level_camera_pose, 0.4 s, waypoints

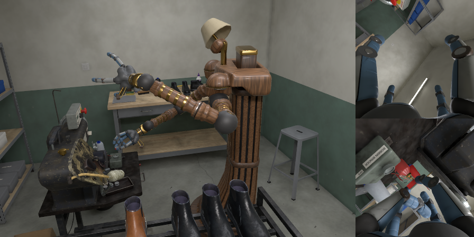R -492 919 1874, -82 37 -43, -33 -93 -18, 0, tips 0 34 121, 22 -8 183, 0 37 179, -22 -8 181. L -359 298 1473, -70 0 71, -71 4 -70, 195, tips 0 110 179, 110 0 179, 0 -110 179, -110 0 179. Base. Camera 1823, -1 36 93, 100 4 0
R377730719418537457467407482000t500500500i500500500m500500500r500500500 L410575618430500571429504430195t500500500i500500500m500500500r500500500 B500500500

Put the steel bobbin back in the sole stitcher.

R382711704415537462466407485000t500501500i493500499r506499499
